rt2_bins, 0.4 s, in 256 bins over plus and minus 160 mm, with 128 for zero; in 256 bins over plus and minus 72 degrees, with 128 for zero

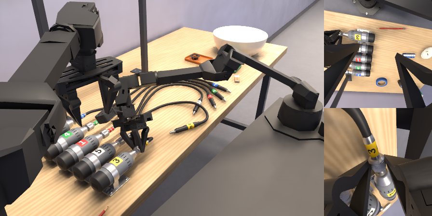R 363 9 46, -50 24 -83, -86 -9 49, 24. L 303 186 284, 1 4 -100, 0 100 4, 66. Camera -145 470 613, 57 -63 -53, -75 -66 0

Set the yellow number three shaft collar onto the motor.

0 128 128 128 128 128 128 105 128 128 128 128 128 128 0
